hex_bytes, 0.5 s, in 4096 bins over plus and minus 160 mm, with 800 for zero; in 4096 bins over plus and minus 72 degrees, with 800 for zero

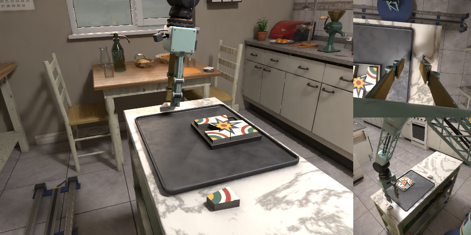R -23 296 855, -13 99 -5, -25 1 97, 58. Camera 365, -1 40 91, 100 4 0

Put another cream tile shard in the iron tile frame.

906ADE8457FD7487C4AC2
